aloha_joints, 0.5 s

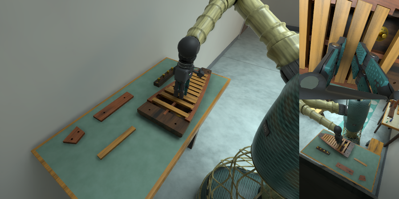R joints 128 52 56 134 -75 -71 -87, 526 -171 76, 1 4 -100, 35 94 4, 23. Torso joints 474. Base. Camera 492 467 587, 22 -71 -67, -96 -29 0
[2.238, 0.899, 0.975, 2.337, -1.304, -1.235, -1.510, 0.21, 0.474, 0.000, 0.000, 0.000]

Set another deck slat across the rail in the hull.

[2.235, 0.899, 0.972, 2.338, -1.309, -1.230, -1.509, 0.34, 0.474, 0.000, 0.000, 0.000]
